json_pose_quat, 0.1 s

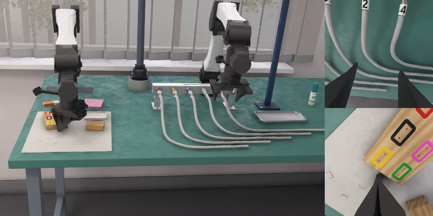R 461 -273 12, 1 2 -100, -92 38 0, 0. L 398 293 113, -4 0 -100, 1 100 0, 75. Camera 1618 -42 597, -91 9 -40, 7 100 6
{"right": {"position": [0.461, -0.273, 0.012], "rotation": [0.011, -0.556, 0.831, 0.004], "gripper": 0.000}, "left": {"position": [0.398, 0.293, 0.113], "rotation": [0.018, -0.003, -1.000, 0.000], "gripper": 0.075}}

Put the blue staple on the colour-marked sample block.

{"right": {"position": [0.461, -0.273, 0.016], "rotation": [0.008, -0.556, 0.831, 0.006]}}
